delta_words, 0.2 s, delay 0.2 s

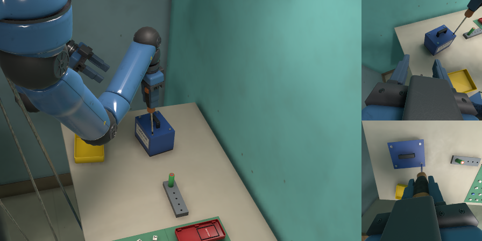R -25 837 1124, 8 100 3, 58 -2 -82, 30. L -206 866 1308, 82 56 -11, -19 10 -98, 55. Base. Camera 1076, 5 63 78, 100 -9 0

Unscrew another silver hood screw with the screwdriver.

R down 1 near 1 tipnear 5 ccw 55 tipright 2 close 30 L right 0 B500500500
